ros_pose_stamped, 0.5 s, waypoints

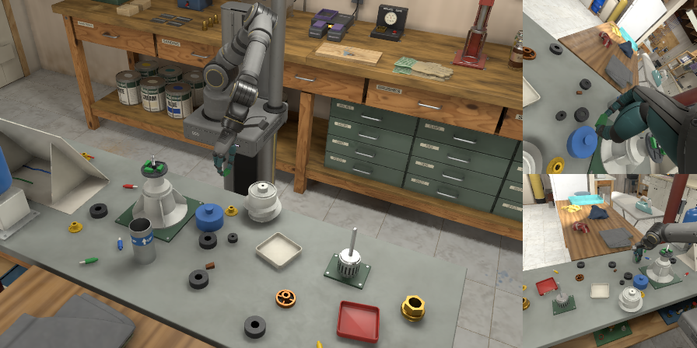R 461 241 216, -1 2 -100, 98 -19 -1, 11, tips 13 22 104, 13 54 105, 6 38 52. Base. Camera 1407 797 1014, -73 -34 -60, -44 90 2
pose: {position: {x: 0.4608, y: 0.2411, z: 0.2159}, orientation: {x: -0.773, y: -0.635, z: -0.003, w: 0.009}}
gripper: {position: 0.0112}
thumb: {thumb_x: 0.0129, thumb_y: 0.0221, thumb_z: 0.1039}
index: {index_x: 0.0130, index_y: 0.0538, index_z: 0.1049}
middle: {middle_x: 0.0056, middle_y: 0.0381, middle_z: 0.0525}
base: {forward: 0.0000, left: 0.0000, turn_left: 0.000}

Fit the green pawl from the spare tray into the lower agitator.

pose: {position: {x: 0.4715, y: 0.1139, z: 0.2308}, orientation: {x: -0.959, y: -0.282, z: 0.003, w: 0.000}}
gripper: {position: 0.0000}
thumb: {thumb_x: 0.0139, thumb_y: 0.0318, thumb_z: 0.1014}
index: {index_x: 0.0148, index_y: 0.0445, index_z: 0.1021}
middle: {middle_x: 0.0056, middle_y: 0.0381, middle_z: 0.0524}
